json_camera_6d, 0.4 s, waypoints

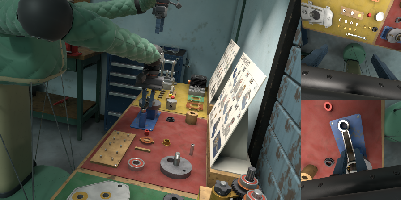R -13 15 1083, -11 93 34, -97 -18 16, 20. L 47 -367 1331, -11 93 35, -19 32 -93, 110. Base. Camera 475, 11 -93 -35
{"right": {"position": [-0.013, 0.015, 1.083], "rotation": [-0.209, 0.312, -0.927, -0.971, -0.175, 0.160], "gripper": 0.020}, "left": {"position": [0.047, -0.367, 1.331], "rotation": [0.975, 0.167, -0.146, -0.194, 0.323, -0.926], "gripper": 0.110}, "base": [0.000, 0.000, 0.000]}

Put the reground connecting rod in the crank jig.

{"right": {"position": [-0.014, 0.017, 1.083], "rotation": [-0.209, 0.313, -0.927, -0.971, -0.175, 0.160], "gripper": 0.031}, "left": {"position": [0.047, -0.367, 1.331], "rotation": [0.975, 0.167, -0.146, -0.195, 0.322, -0.926], "gripper": 0.110}, "base": [0.000, 0.000, 0.000]}
